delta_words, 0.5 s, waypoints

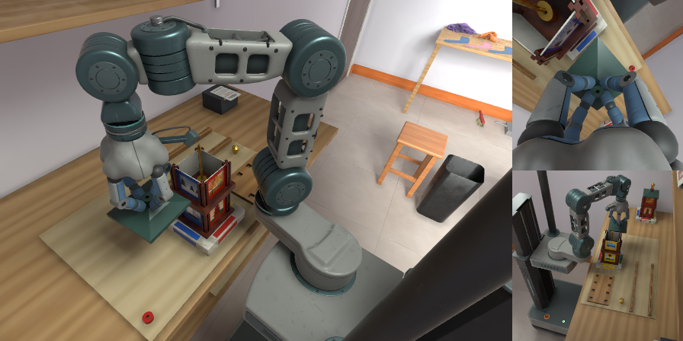R -182 423 354, 0 100 0, -49 -1 -87, 18, tips 0 -19 156, 18 0 157, 0 18 157, -18 0 157. Base. Camera 655, 5 68 73, 100 -8 0

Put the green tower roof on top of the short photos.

R right 35 up 95 away 49 tipaway 0 close 15t500518490i471500482m500472482r529500482 B500500500
